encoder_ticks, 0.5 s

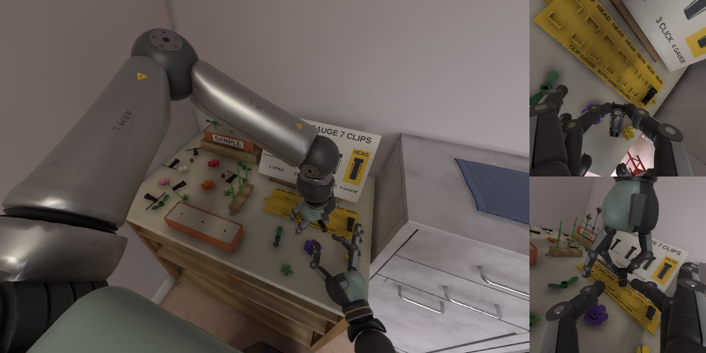R joints 37 44 -111 125 65 -13 86, 448 -15 895, 82 57 2, 49 -73 47, 36, tips 0 -28 144, 23 92 138, 0 26 146, -23 91 138. L joints 111 17 -118 115 -58 -13 -46, 529 26 896, 38 -11 -92, 57 -75 33, 16, tips 0 19 144, 23 -77 145, 0 -15 146, -23 -77 146. Torso joints 686. Base. Head 23 44. Camera 130 32 1416, 66 28 -70, 39 -92 0
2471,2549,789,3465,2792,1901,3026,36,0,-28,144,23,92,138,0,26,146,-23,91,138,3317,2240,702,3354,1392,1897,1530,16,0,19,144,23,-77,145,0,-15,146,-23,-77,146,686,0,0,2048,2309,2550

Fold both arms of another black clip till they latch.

2432,2550,783,3480,2835,1925,2976,43,0,-31,145,23,101,131,0,29,146,-23,101,131,3290,2063,610,3045,1393,2063,1149,0,0,-2,134,23,-78,145,0,16,129,-23,-77,146,686,0,0,2048,2309,2550
